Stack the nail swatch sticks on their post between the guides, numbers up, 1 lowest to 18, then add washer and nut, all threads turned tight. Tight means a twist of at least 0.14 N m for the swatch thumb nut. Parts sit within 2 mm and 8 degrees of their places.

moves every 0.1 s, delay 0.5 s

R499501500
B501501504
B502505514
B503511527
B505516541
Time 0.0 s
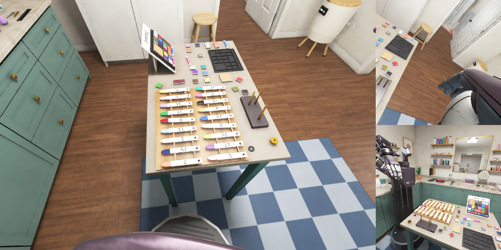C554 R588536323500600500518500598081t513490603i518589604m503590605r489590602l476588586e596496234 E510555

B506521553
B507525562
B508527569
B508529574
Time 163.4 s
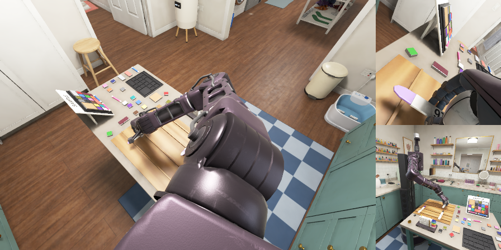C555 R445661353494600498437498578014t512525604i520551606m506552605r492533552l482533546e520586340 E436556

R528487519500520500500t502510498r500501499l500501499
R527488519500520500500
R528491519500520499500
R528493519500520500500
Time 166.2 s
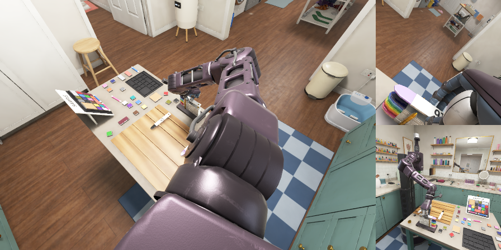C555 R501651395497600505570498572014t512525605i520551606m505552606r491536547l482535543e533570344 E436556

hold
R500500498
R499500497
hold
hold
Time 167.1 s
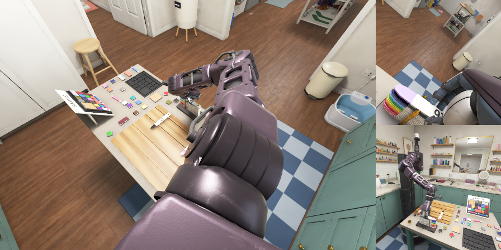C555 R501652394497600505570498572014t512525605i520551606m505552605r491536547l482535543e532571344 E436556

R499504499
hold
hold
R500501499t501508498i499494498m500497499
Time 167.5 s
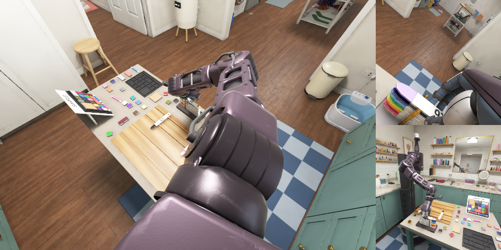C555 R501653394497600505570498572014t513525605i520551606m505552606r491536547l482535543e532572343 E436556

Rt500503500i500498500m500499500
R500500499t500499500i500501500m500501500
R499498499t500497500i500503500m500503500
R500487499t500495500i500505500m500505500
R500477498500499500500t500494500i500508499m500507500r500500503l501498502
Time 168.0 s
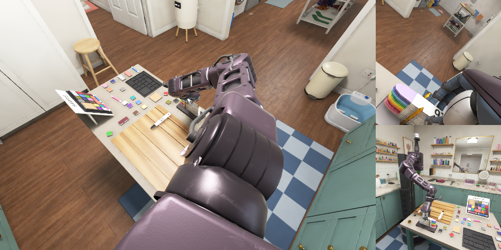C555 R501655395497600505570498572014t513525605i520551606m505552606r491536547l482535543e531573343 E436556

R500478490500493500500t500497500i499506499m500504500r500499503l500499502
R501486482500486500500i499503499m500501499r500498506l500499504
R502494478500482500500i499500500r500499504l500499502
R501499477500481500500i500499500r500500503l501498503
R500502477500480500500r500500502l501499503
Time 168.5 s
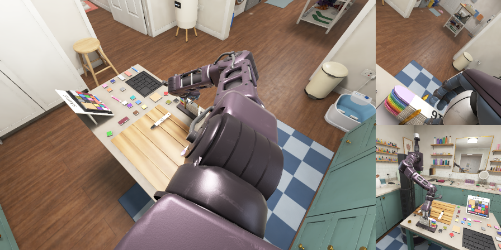C555 R501651394497600505570498572022t512522605i521556606m505556606r491536547l482535543e532572343 E436556

R500502477500480500500
R501501476500481500500i500499500r500500502
R501501477500481500500l500500501
R501503477500481500500r500500501
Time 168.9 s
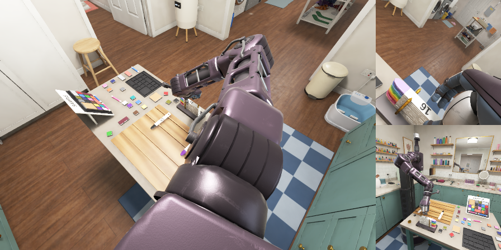C555 R501646388496600505554498584027t512520605i520560605m505559605r491534553l482534547e538562344 E436556

R500505477500481500500
R500507477500481500500
R501508477500481500500
R501509477500481500500
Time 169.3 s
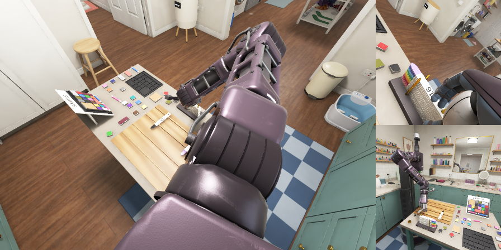C555 R501646378495600504529498596026t512520605i520559605m505559605r491534555l482533549e541555344 E436556

R501511477500481500500
R500513477500481500500
R500514477500481500500
R500516477500481500500
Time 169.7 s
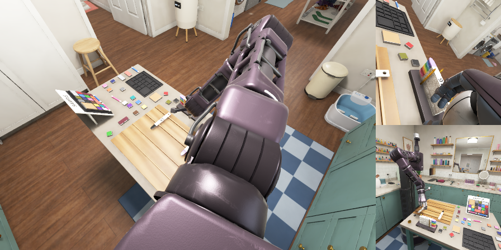C555 R501648369494600503501497600026t512520605i520558605m505559605r491534555l482533550e542552344 E436556

R500517477500481500500
R500517477500481500500
R501517477500480500500
R501517477500480500500
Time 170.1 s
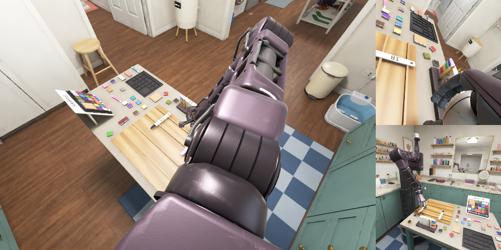C555 R502653360494600501474497596026t512520605i520558605m505559605r491534555l482533550e543553343 E436556

R500517477500481500500
R500515480500484500500
R500512485500488500500
hold
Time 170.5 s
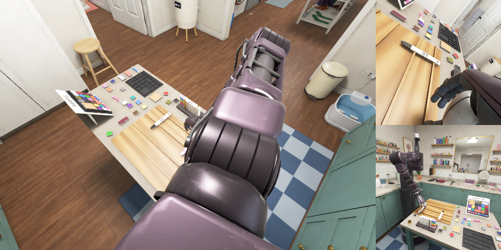C555 R502659352494600500452497587026t512520605i520558605m505559605r491534555l482533550e543557343 E436556

R500502497500498500500
hold
hold
hold
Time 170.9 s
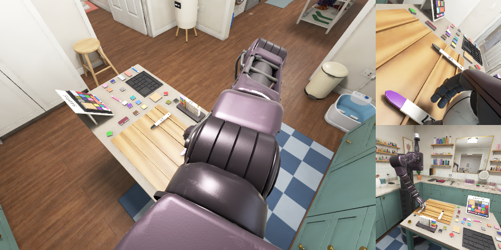C555 R502665343494600498430497572026t512520605i520558605m505559605r491534555l482533550e544563341 E436556

R500507500
R500513500
R500511499
hold
hold
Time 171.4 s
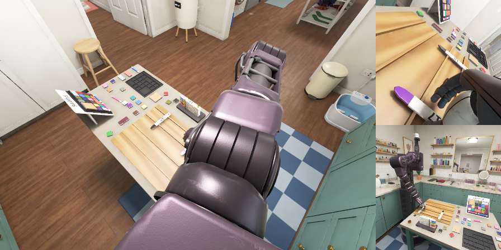C555 R502667341495600498426497567026t512520605i520558605m505559605r491534555l482533550e544564341 E436556

hold
Rt500507500i500495500m500496501
hold
Ri500494500m500495500
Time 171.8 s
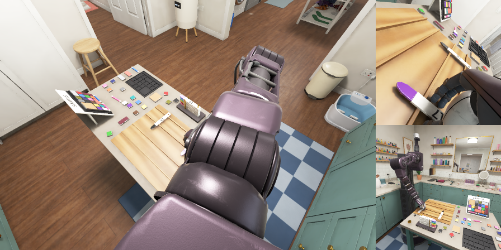C555 R502670341495600498426497567026t512520605i520558605m505559605r491534555l482533550e544567340 E436556

Rt500506500i500494500m500494500
Rt500501500i500499500m500494500
Rt500504499i500498499m500499499
Rt501509497i499496499m500498498r500500499l500500499
Rt501513496i499495498m500497497r500500497l501500498
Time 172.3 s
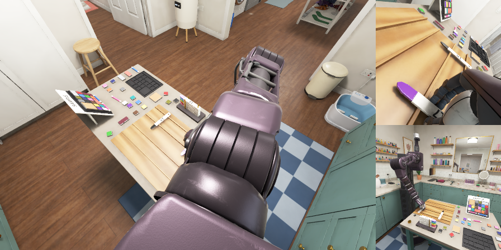C555 R502670341495600498426497567017t512525605i520554606m505555606r491534555l482533550e544567340 E436556

R499495501500502500500
R499484503500504500500i499494498m500494498l501501498
R500477509500508500500t501510497r500500498l501500498
R500477516500513500500r500500498
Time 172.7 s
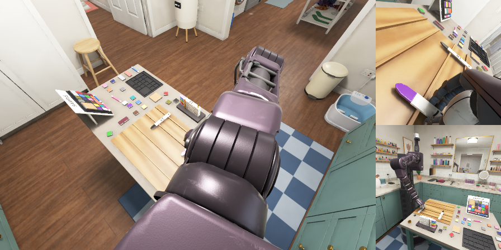C555 R502670341495600498426497567015t512525605i520553606m505553606r491534555l482533550e544567341 E436556

R499480521500518500500m500495498r500500498l500500498
R499481523500520500500
R500482523500520500500r500500498l500500498
R500482523500520500500
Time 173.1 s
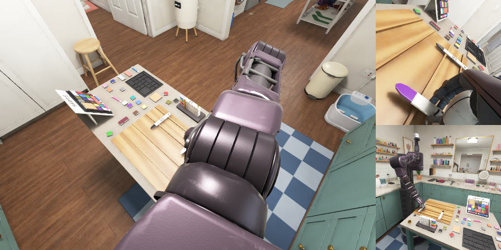C555 R502667342494600498428497569014t512527605i520553605m505554605r491534553l482533548e544564341 E436556

R500483523500520500500
R499485522500520500500r500501498l500501499
R499487523500520500500
R499489523500520500500
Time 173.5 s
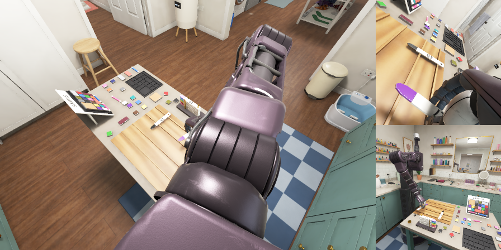C555 R502657351494600499449498586014t512526605i520552605m505553605r492534550l482533545e544556343 E436556

R499490523500520500500
R500492523500520500500
R500495523500520500500
R500497523500520500500
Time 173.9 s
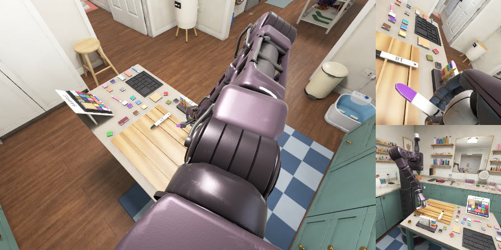C555 R502650361494600501476498597014t512526605i520552605m505553605r492534548l482533544e543550343 E436556

R499499523500520500500
R499500522500520500500
R499500522501521500500
R500500523501520500500
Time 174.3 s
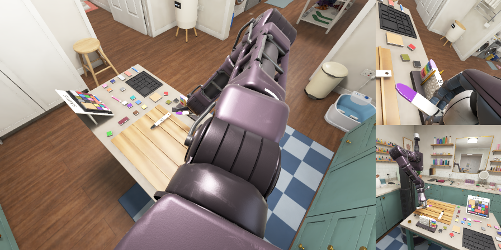C555 R502646370494600502501498600014t512526605i520552605m505553605r492535548l482534543e543549343 E436556

R500500523500520500500
R500500523500520500500
R499501520500518500500
R499503516500514500500
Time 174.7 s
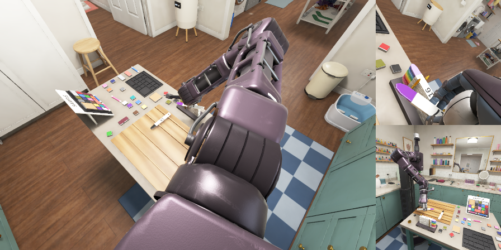C555 R502645381495600503533499595014t512526605i520552605m505553605r492535548l482534543e541553344 E436556

R500503510501509500500e491506502
R500502503501504500500e495500502
hold
hold
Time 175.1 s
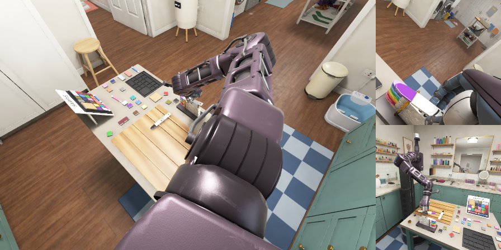C555 R502645391496600504558499581014t512526605i520552605m505553605r492535548l482534543e538561344 E436556

hold
R500505500500502500500
R500509499500505499500
R499511499t502511497r500501499l500501499
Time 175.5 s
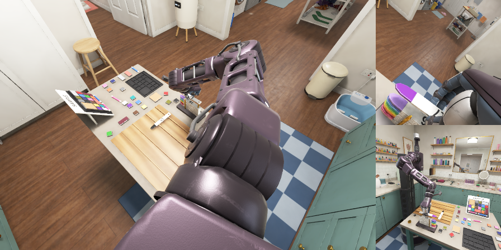C555 R501646394496600505567499574014t512526605i520552605m505553605r492535548l482534543e535565344 E436556

R500511499
R500511499
R501509498
hold
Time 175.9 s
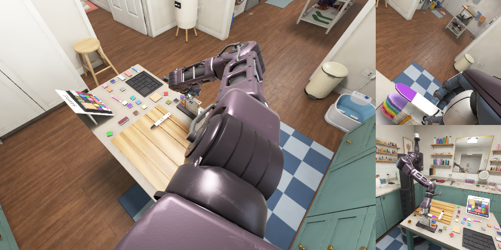C555 R501647395496600505569499573014t512526605i520552605m505553605r492535548l482534543e534566344 E436556

R500502499
hold
hold
hold
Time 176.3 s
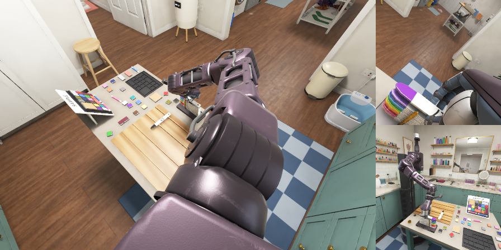C555 R501651394497600505570499571014t513526605i520552605m505553605r492536547l482535543e533570344 E436556

hold
R500500498
hold
R501501499
hold
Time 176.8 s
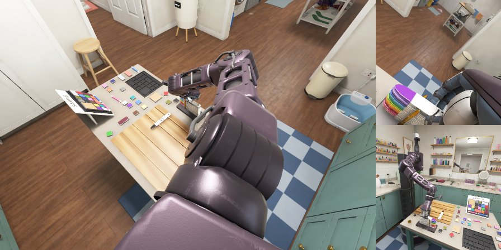C555 R501652394497600505570498571014t513526605i520552605m505553605r492536547l482535542e532571344 E436556

hold
hold
R499503499
R499505499
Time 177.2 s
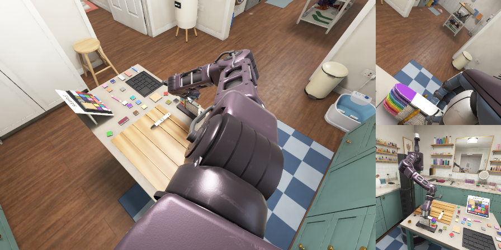C555 R501652394497600505570499571014t513526605i520552605m505553605r492536547l482535542e532571344 E436556

hold
hold
R501501499
hold
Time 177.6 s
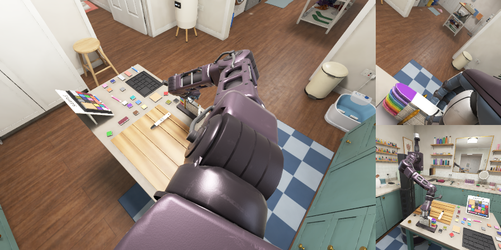C555 R501652394497600505570498571014t513526605i520552605m505553605r492536547l482535542e532571344 E436556

hold
R500500499t500506498i500497499m500498499
Rt499500500i500499500m500500501
R500499500t500498500i500502500m500502500
R500497499t500496500i500504500m500504500
R499487499t501494500i500506500m500506499r500500501l500500501
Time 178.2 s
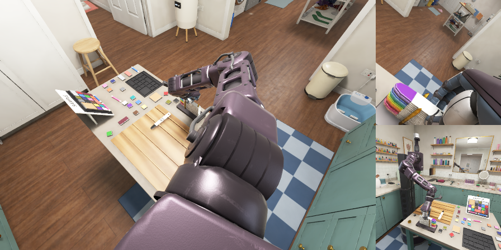C555 R501654394497600505570498571014t513526605i520552605m505553605r492536547l482535542e532572344 E436556

R498478498500497500500m500504500r500497503l500498504
R493481495500491500500t500497500r500499505l500499503
R489491492500485500500r500499503l501498503
R486498491500482500500r500500502l501500504
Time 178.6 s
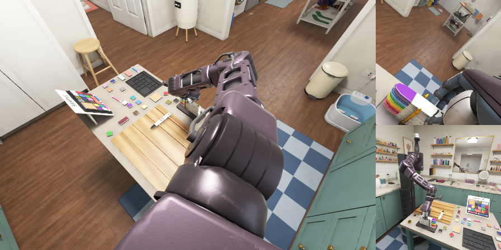C555 R501653394497600505570499571016t512525605i520553606m505554606r492536547l482535542e532572344 E436556

R485501492500481500500t500501500r500501503
R485501492500480500500r500500503
R485501491500480500500i500499500
R485501491500481500500r500500502l500500501
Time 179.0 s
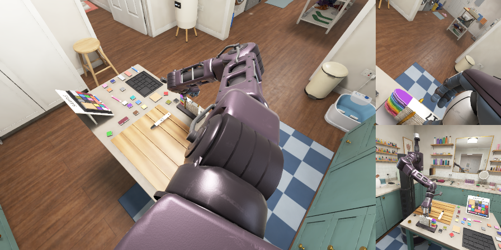C555 R499646393497600505564499577027t513519605i520559606m505559605r492534551l481533546e534567344 E436556

R485502491500481500500r500500501
R485503491500481500500
R485505492501481500500
R485506492501481501500
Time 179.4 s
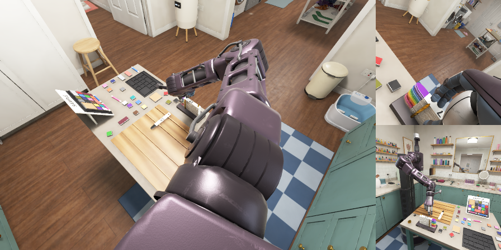C555 R494646391496600504544498590027t513520605i520559606m505559605r492534553l482533549e536565344 E436556

R486508491500481501500
R486509491500481500500
R485511491500481500500
R485513491500481500500
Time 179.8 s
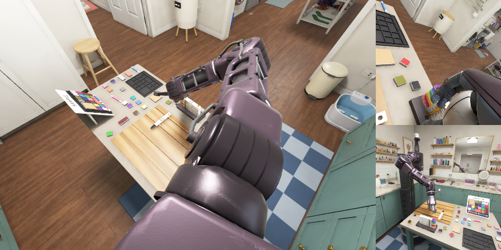C555 R487647387495600502514498599026t513520605i520558606m505559605r492534555l482533550e537564344 E436556

R485514492500481500500
R485515492500481500500
R485516491500481501500
R485517491501481501500
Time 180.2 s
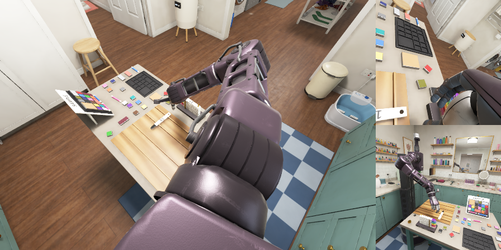C555 R481650384495600502490498599026t513520605i520558606m505559605r492534555l482533550e537565344 E436556

R485517492501481500500
R485517492500481500500
R485516492500481500500
R488514492500484500500
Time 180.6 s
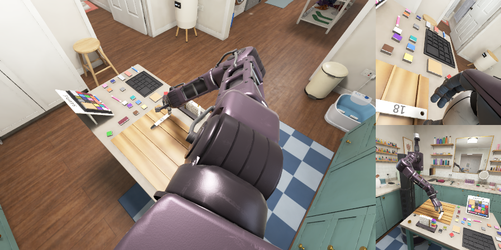C555 R475655381495600500463498593026t513520605i520558606m505559605r492534555l482533550e535569343 E436556

R490510494500488500500
R495505497
R499502498501498500500
hold
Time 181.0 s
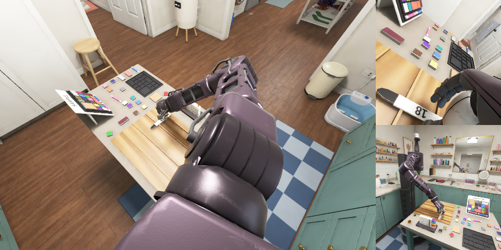C555 R468663377495600498437498577026t513520605i520558606m505559605r492534555l482533550e532575342 E436556

hold
hold
R500507499
R500513500
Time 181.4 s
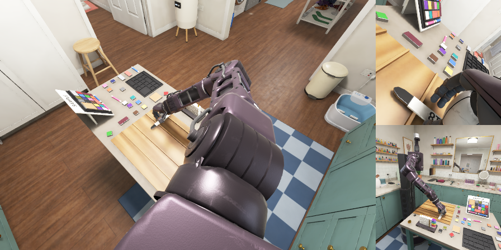C555 R465666376495600498426498568026t513520605i520558606m505559605r492534555l482533550e528578342 E436556

R500511499
hold
hold
R501500499
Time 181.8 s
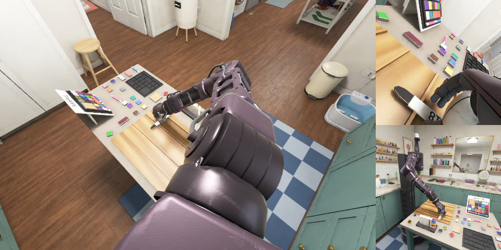C555 R465667376495600498426497567026t513520605i520558606m505559605r492534555l482533550e529578342 E436556

hold
Rt500506500i500494500m500495500
hold
Rt500506500i500494500m500495500
Rt500506500i500494500m500495500
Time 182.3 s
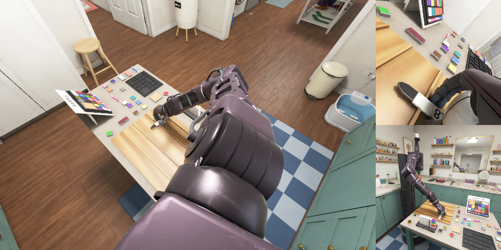C555 R465670376495600498426497567026t513520605i520558606m505559605r492534555l482533550e527581341 E436556

Rt500501500i500499500m500495500
Rt500504499i499497499m500499499
Rt501509497i499495498m500498498r500500499l500500499
Rt501513496i499494498m500497498r500500497l500500498
R501494500500501500500t501511496
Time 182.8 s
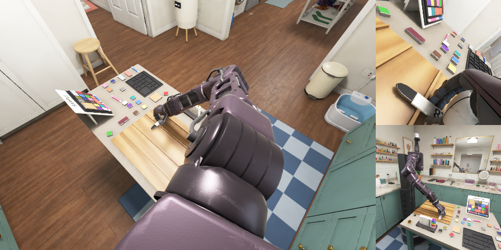C555 R465670376495600498426497567016t513525605i520553606m505555605r492534555l482533550e528581341 E436556

R503483500500503500500t501511497i499494498m499495498l501500498
R507476503500508500500r500500498l501500498
R512478504499515501500r500500498e513477505
R515480506499519501500
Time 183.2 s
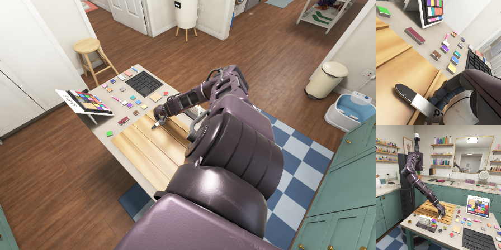C555 R465670376495600498426497567015t513525605i520552606m506553605r492534555l482533550e527581341 E436556

R517481507500520500500r500500498l500500498
R517481507500520500500
R516482507500520500500
R517483507500520500500r499501498l500501498
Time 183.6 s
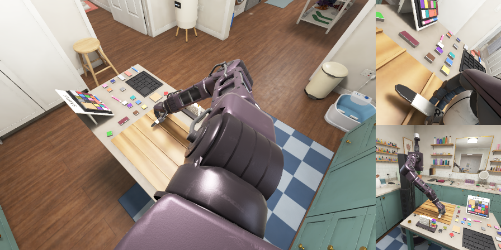C555 R466664376495600499430498571014t512526605i520552606m505553605r492534552l483533547e530576342 E436556

R517485508500520500500
R517487507500520500500
R516489507500520500500
R516490507500520500500
